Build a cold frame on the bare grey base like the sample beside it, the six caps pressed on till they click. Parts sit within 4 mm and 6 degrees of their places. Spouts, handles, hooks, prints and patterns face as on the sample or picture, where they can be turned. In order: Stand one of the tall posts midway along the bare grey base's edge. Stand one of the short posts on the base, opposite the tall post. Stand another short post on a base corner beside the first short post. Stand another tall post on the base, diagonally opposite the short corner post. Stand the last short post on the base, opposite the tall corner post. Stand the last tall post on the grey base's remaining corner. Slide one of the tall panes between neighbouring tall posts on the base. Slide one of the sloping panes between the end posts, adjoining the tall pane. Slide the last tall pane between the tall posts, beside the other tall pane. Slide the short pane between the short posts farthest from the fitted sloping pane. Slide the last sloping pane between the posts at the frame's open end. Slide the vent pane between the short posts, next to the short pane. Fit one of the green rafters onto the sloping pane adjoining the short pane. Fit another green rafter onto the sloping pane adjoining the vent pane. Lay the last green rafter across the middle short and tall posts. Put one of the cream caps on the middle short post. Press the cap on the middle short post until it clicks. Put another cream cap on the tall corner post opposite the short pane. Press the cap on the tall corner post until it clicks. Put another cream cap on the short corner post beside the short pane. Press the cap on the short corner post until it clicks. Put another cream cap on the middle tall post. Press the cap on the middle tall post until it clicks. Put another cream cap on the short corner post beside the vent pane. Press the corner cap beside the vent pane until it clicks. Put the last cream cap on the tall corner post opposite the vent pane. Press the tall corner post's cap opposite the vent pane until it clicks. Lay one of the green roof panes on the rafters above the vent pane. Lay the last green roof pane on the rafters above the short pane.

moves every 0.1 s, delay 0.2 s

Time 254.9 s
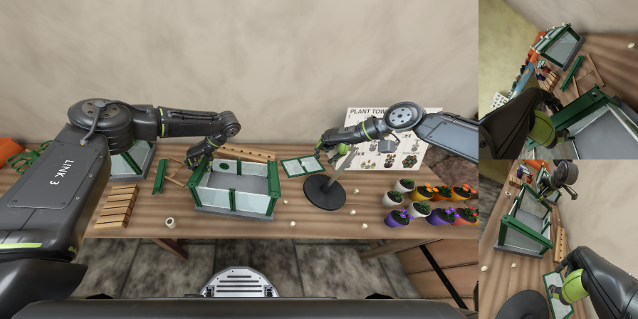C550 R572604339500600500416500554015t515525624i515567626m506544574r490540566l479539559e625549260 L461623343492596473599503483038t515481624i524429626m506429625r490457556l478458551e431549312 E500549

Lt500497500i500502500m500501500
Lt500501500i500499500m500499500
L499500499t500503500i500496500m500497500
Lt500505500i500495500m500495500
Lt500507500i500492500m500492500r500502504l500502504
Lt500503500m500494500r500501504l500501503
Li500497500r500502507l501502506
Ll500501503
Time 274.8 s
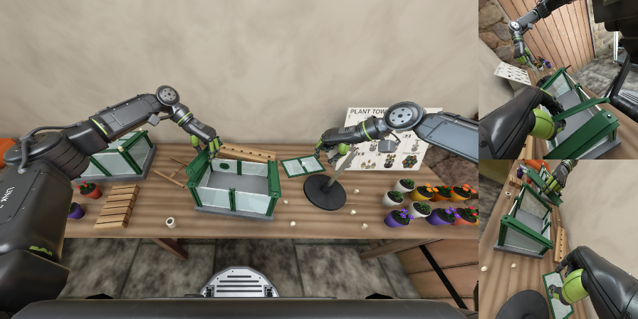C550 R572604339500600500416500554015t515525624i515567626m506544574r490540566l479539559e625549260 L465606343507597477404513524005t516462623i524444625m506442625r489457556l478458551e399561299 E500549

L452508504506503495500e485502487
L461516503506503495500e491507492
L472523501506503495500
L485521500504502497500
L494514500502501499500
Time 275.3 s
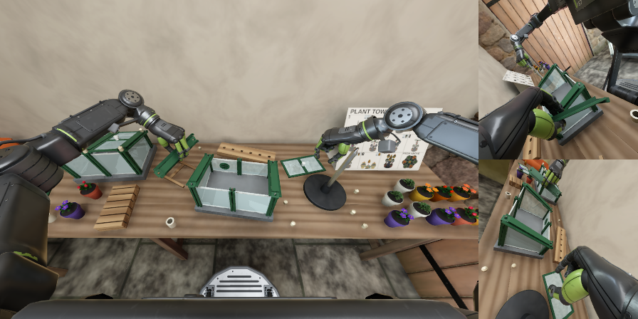C550 R572604339500600500416500554015t515525624i515567626m506544574r490540566l479539559e626549260 L441612347517598487407520531005t516462623i524444625m506443625r489457556l478458551e391564293 E500549

L499506499
hold
hold
hold
hold
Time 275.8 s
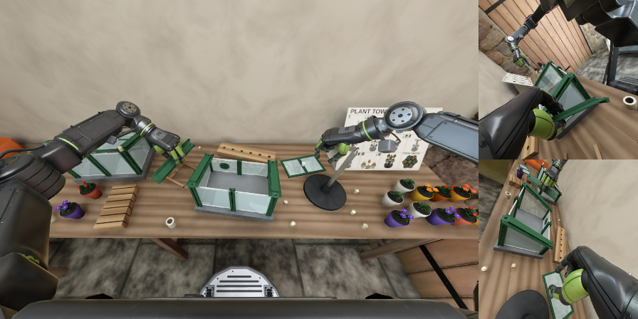C550 R572604339500600500416500554015t515525624i515567626m506544574r490540566l479539559e626549260 L438617347519598490408521533004t516462623i524444625m506443625r489457556l478458551e391566292 E500549

hold
L501498499t502493498
hold
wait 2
B504500500
B514501500
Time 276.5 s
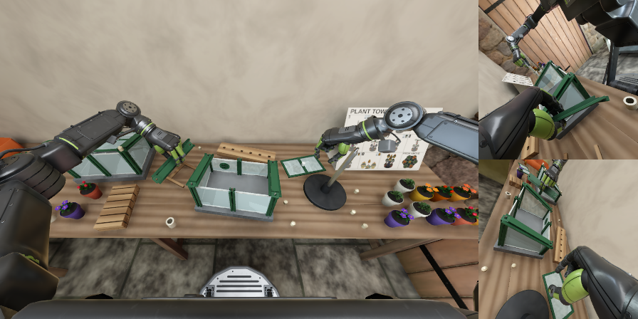C550 R572604339500600500416500554015t515525624i515567626m506544574r490540566l479539559e626549260 L438617347519598490408521533005t516462623i524444625m506443625r489457556l478458551e391566292 E500549

L500499501500500499500 B525502500
B530503500
L499502504 B525503500
B514501500
hold
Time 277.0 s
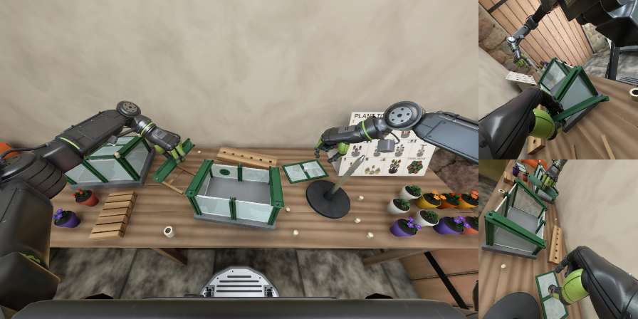C550 R572605339500600500416500554015t515525624i515567626m506544574r490540566l479539559e625548259 L439618347520597489408522533005t516462623i524444625m506443625r489457556l478458551e391566291 E500549

hold
hold
hold
hold
hold
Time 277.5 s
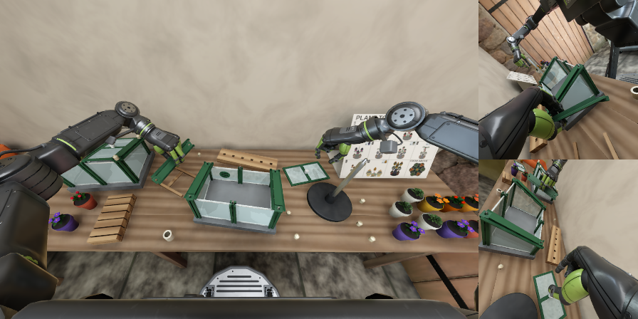C549 R572603340500600501416500554015t515525624i515567626m506544574r490540566l479539559e626549261 L438617348520598490408522533005t516462623i524444625m506443625r489457556l478458551e391566294 E500549

hold
hold
hold
L500498498
hold
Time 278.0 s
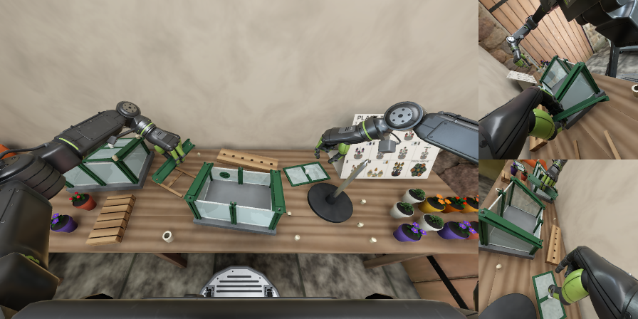C550 R572604339500600500416500554015t515525624i515567626m506544574r490540566l479539559e626549260 L439617347520598490408522533005t516462623i524444625m506443625r489457556l478458551e391566292 E500549

hold
hold
L499504498
L499511498
L499522499
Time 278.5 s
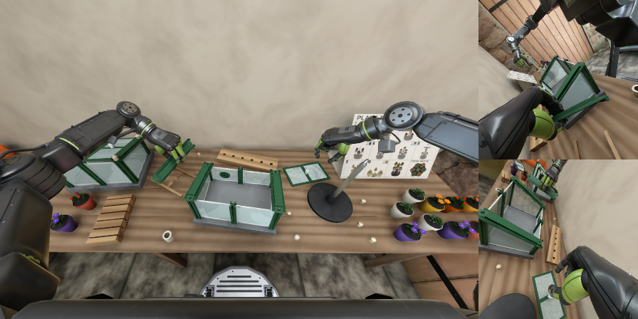C550 R572604339500600500416500554015t515525624i515567626m506544574r490540566l479539559e626549260 L439618347520598490408522533005t516462623i524444625m506443625r489457556l478458551e391567292 E500549

L500533499499500500500
L500541499
L499545499499499500500
L499543498e517518505
L499537498e518514507
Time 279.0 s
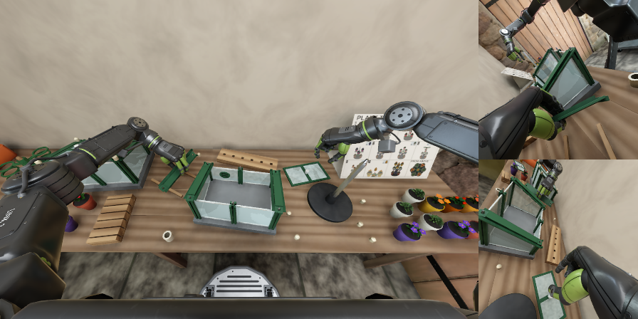C550 R572604339500600500416500554015t515525624i515567626m506544574r490540566l479539559e626549260 L438638347520597488408523532005t516462623i524444625m506443625r489457556l478458551e397576294 E500549

L499525499500500500500
L500514498
L500505498
L499500499
hold
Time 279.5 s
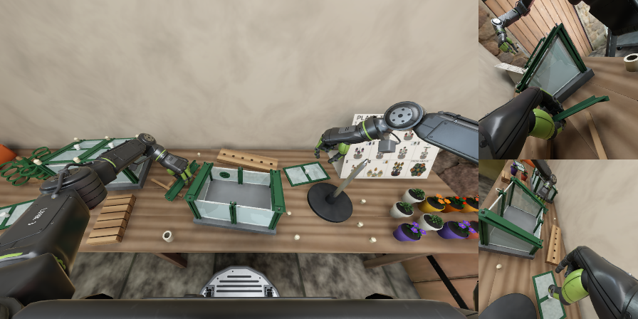C550 R572604339500600500416500554015t515525624i515567626m506544574r490540566l479539559e625549260 L438651347520597488408523532005t516462623i524444625m506443625r489457556l478458551e403581296 E500549

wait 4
L500502499
L500505500500501500500
L500508500501502500500
L500509499501502500500
L500507498t500493498i498507498
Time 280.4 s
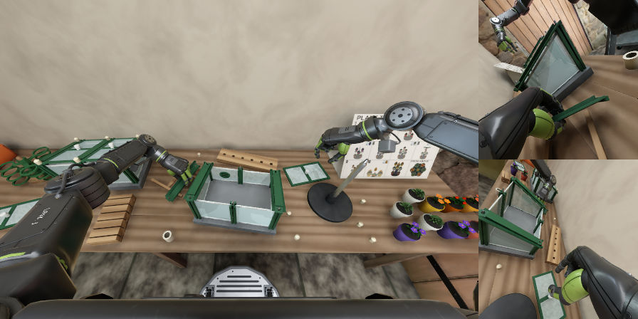C550 R572604339500600500416500554015t515525624i515567626m506544574r490540566l479539559e626549260 L438653347520597488408523533005t516462623i524444625m506443625r489457556l478458551e407583297 E500549

L500505499500501500500
L500503499
L500501499
L499500498
hold
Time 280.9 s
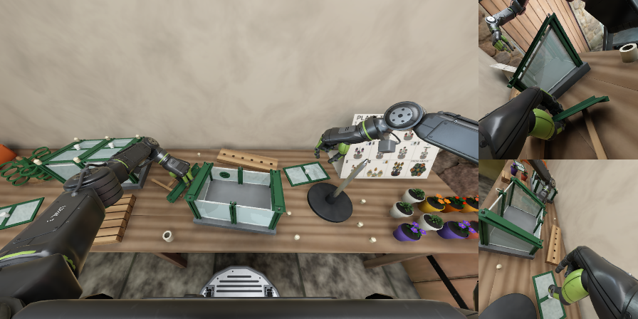C550 R572604339500600500416500554015t515525624i515567626m506544574r490540566l479539559e625549260 L438657347520597488409523535004t516462623i523444625m506443625r489457556l478458551e411585299 E500549

R499499499
hold
L500499499t501494498i499504498m500502499
Lt500498500i500501500m500501500
Lt500501500i500499500m500499500
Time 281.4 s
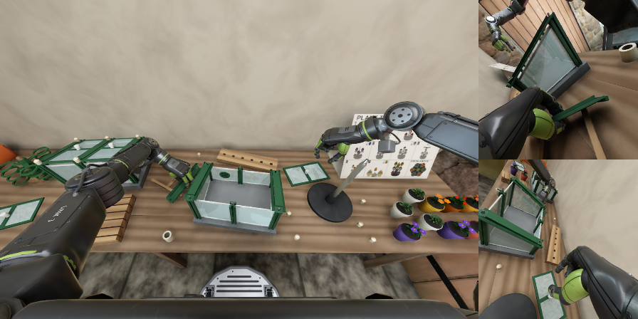C550 R572604339500600500416500554015t515525624i515567626m506544574r490540566l479539559e625549260 L438657347520597488409523535003t515462623i523445625m506444624r489457556l478458551e412585299 E500549

Lt500503500i500497500m500496500
Lt500505500i500495500m500494500
Lt500519500i500481500m500483501r500500503l500500503
L500499498t500528500i500478500m500480501r500501504l500501503
Lt500528499r501502507l501502506
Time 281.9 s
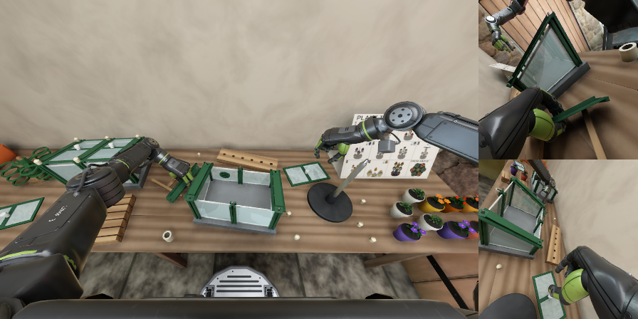C550 R572604339500600500416500554015t515525624i515567626m506544574r490540566l479539559e625549260 L438657347520597488409523535018t515470624i523437625m506436625r489458557l478459551e412585299 E500549

Lt500520498i501492500m500492500r500501504
Lt500509498r500499503l500500503
Lt500503499r500500502l500500502
Lt500497501r500500502
Lt500490502
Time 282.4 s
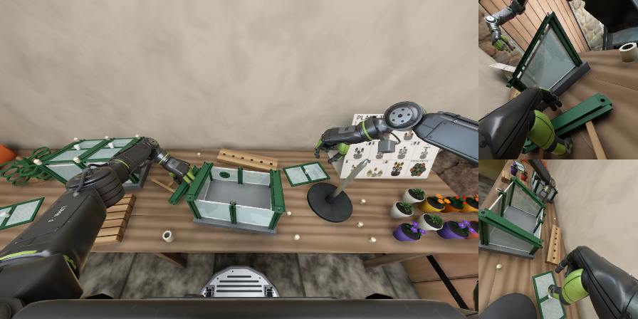C550 R572604339500600500416500554015t515525624i515567626m506544574r490540566l479539559e625549260 L438657347520597488409523535063t515498622i524420625m506420625r490458563l478460558e411585299 E500549

Lt500488502r500501501l501500501
Lt500489501r500501501
Lt500495500
Lt499497500r500500501
L499498499501500501500
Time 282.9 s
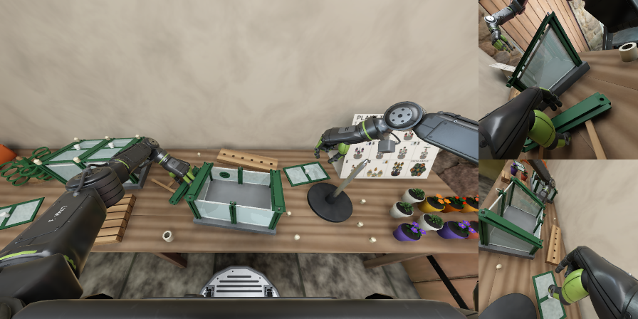C550 R572604339500600500416500554015t515525624i515567626m506544574r490540566l479539559e625549260 L438657347520597488409523535052t515486624i524420625m506420625r490460565l479460559e412585299 E500549

L499498499502501501500t500501500
L498499499502502502500t500501500
L497499499502502503500
L497499500502501503500
L497499499502501503500
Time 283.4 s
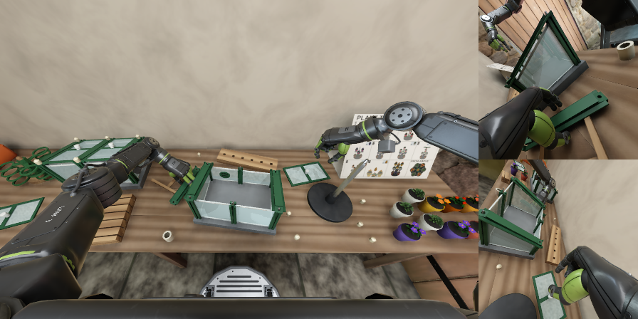C550 R572604339500600500416500554015t515525624i515567626m506544574r490540566l479539559e625549260 L437657348517598490409519537051t515486624i524420625m506420625r490460566l479460559e410584298 E500549

L498499499502502503500
L498499500503502503500
L497500500503502503500
L497499499502502503500
L498499499502502503500
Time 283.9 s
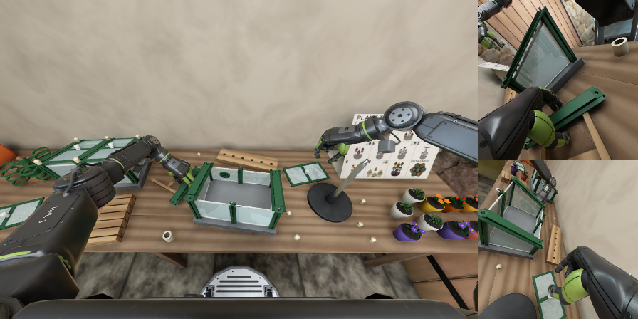C550 R572604339500600500416500554015t515525624i515567626m506544574r490540566l479539559e625549260 L436657349511599494410512541052t515486624i524420625m506420625r490460566l479460559e407583298 E500549

L497500500502502503500
L497500500502502503500
L497499500502501503500
L498499500502501503500
L498499499
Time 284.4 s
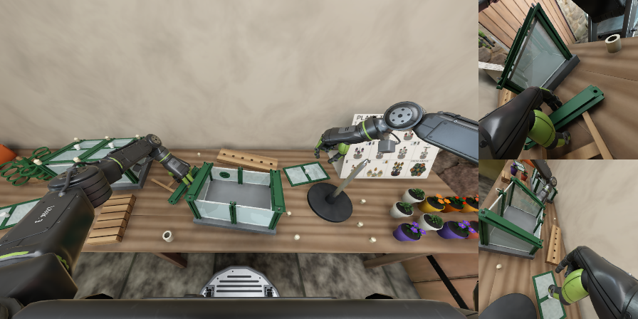C550 R572604339500600500416500554015t515525624i515567626m506544574r490540566l479539559e625549260 L435658349505600498411505544052t515486624i524420625m506420625r490460566l479460559e405581297 E500549

L499499499501501501500
hold
hold
hold
hold
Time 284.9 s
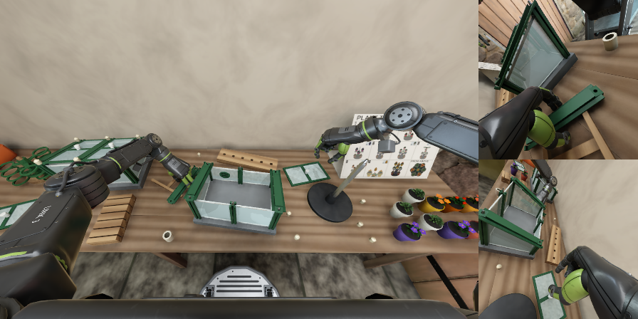C550 R572604339500600500416500554015t515525624i515567626m506544574r490540566l479539559e625549260 L434658349503600499411503546052t515486624i524420625m506420625r490460566l479460559e405581297 E500549

hold
hold
L501499498500499500500
L502499497499498500500
L501499497499498500500
L501499497500498500500
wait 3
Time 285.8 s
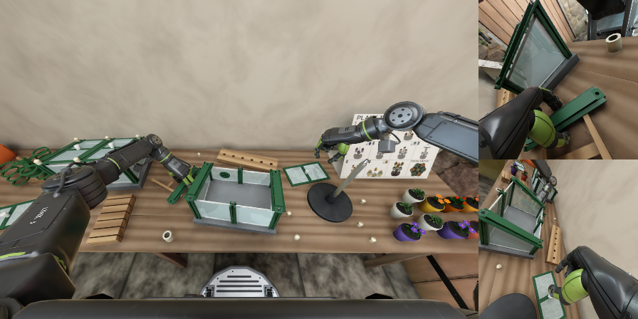C550 R572604339500600500416500554015t515525624i515567626m506544574r490540566l479539559e625549260 L435658348502600498410503543052t515486624i524420625m506420625r490460566l479460559e403581296 E500549

L500499499
Lt500495500i500505500m500505500
hold
Lt500495500i500505500m500505500
Lt500496500i500506500m500505500
Lt500496500i500506500m500505500
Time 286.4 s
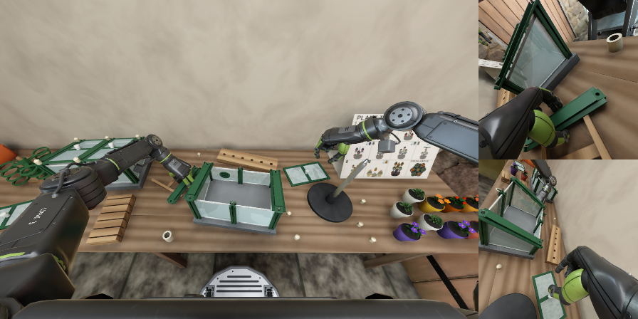C550 R572604339500600500416500554015t515525624i515567626m506544574r490540566l479539559e625549260 L435658348502600498410503543043t515482624i524424626m506425625r490460566l479460559e403581296 E500549

Lt500501500i500502500m500502500
Lt500496499
Lt501491498i499503499m500502499r500500497l500500498
Lt501487498i499505499m500504499
Lm500505498r500500497l501500497
Lt501488498i499507499m500506498r500500497
Lr500500497l501499498
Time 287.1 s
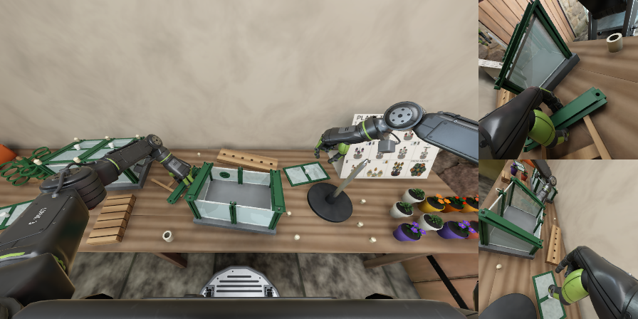C550 R572604339500600500416500554015t515525624i515567626m506544574r490540566l479539559e625549260 L435658348502600498410503543038t515480624i524427626m506427625r490460563l479460557e403581296 E500549

Lr500500497l500500498
L500498499r500500497l500500498
L499494499
L499488499r500499497l500499498
L500481499500499500500
L500476499499499500500e493487502
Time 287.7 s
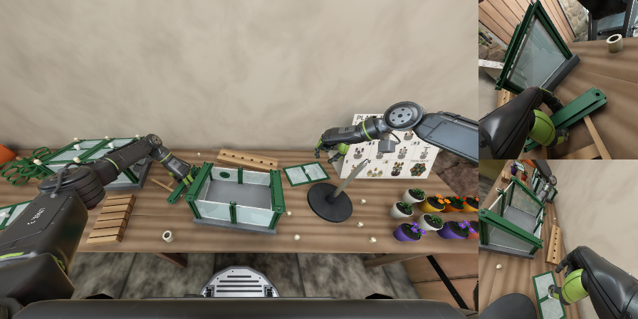C550 R572604339500600500416500554015t515525624i515567626m506544574r490540566l479539559e625549260 L435656348502600498410503543038t515480624i523428626m506427625r490460559l479460553e402580296 E500549

L500467499498498500500r500499499l500499498
L500458499497497500500
L500452499496497501500
L501449499496497501500t500489498i500506499r499499499
L506449497496496501500e493476501
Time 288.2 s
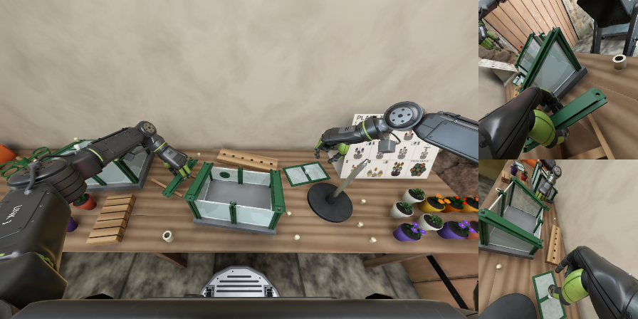C550 R572604339500600500416500554015t515525624i515567626m506544574r490540566l479539559e626549260 L435637348501600494408504539038t515480624i523428626m506427625r490458557l478458551e396571295 E500549

L512451495496495501500e495478502
L523458492495496501500e499483501
L532466488495496501500e502487504
L540477485495495501500e505493506
L545486484495495501500e508495507
